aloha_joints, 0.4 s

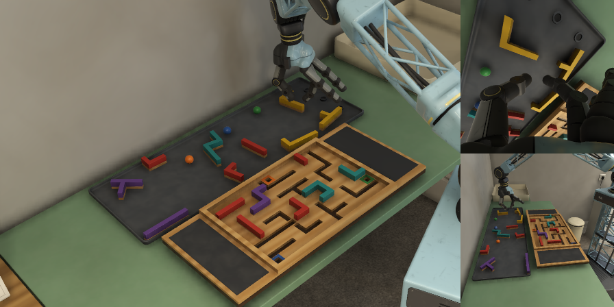R joints 23 61 -26 69 22 59 123, 707 -501 88, -10 0 -99, -98 -14 10, 21, tips 0 -23 176, 30 124 157, 0 21 178, -30 125 157. Torso joints 547. Base. Camera -22 1083 1231, 42 -67 -61, -88 -48 -7
[0.400, 1.071, -0.448, 1.202, 0.383, 1.035, 2.142, 0.14, 0.000, -0.023, 0.176, 0.030, 0.124, 0.157, 0.000, 0.021, 0.178, -0.030, 0.125, 0.157, 0.547, 0.000, 0.000, 0.000]

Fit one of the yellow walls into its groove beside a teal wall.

[0.482, 1.262, -0.485, 0.800, 0.445, 1.241, 2.416, 0.14, 0.000, -0.023, 0.176, 0.030, 0.125, 0.157, 0.000, 0.021, 0.178, -0.030, 0.124, 0.158, 0.547, 0.000, 0.000, 0.000]
